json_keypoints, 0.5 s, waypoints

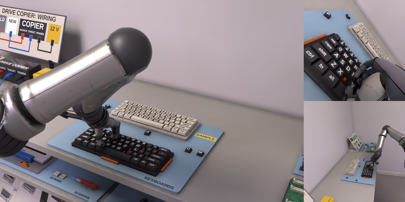R 418 -132 29, -8 0 -100, 100 -1 -8, 13, tips 14 21 91, 14 57 91, 5 37 62, -8 34 55. Base. Camera -289 -711 671, 75 45 -48, 50 -87 -2
{"arm": {"points": [427.3, -131.4, 148.8, 401.2, -131.3, 30.5, 434.6, -131.8, 27.9], "thumb": [14.5, 20.7, 90.8], "index": [14.3, 56.8, 90.9], "middle": [5.4, 36.7, 62.2], "ring": [-8.1, 33.7, 55.2]}, "base": [0.0, 0.0, 0.000]}

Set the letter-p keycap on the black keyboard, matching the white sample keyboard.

{"arm": {"points": [464.0, -64.5, 176.2, 443.6, -67.4, 56.8, 477.3, -62.9, 55.8], "thumb": [14.5, 20.7, 90.9], "index": [14.2, 58.3, 92.6], "middle": [5.4, 36.7, 62.3], "ring": [-8.1, 33.4, 54.6]}, "base": [-0.1, 0.2, 0.000]}
